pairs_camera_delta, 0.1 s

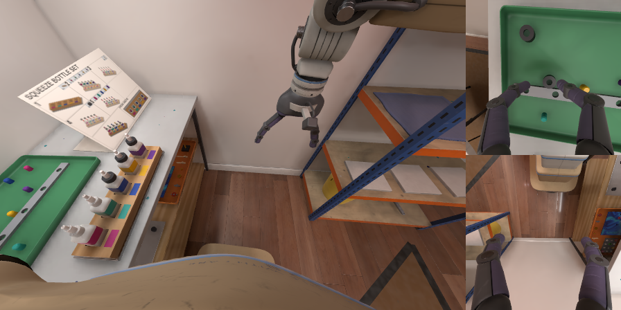R 142 -38 421, 0 62 79, -99 -9 7, 126, tips 0 -74 146, 0 74 147. L -738 228 393, -18 69 70, -12 -73 68, 44, tips 0 31 146, 0 -30 147. Base. Camera 1375, 0 -61 -79

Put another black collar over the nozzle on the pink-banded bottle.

R: position x=+0 y=+0 z=+0 index index_x=+0 index_y=+0 index_z=+0 | L: position x=-51 y=+29 z=+0 rotation rx=+2.0 ry=-9.3 rz=-6.3 grip=-1 index index_x=+0 index_y=+0 index_z=+0 | base forward=+0 left=+0 turn_left=+0.0
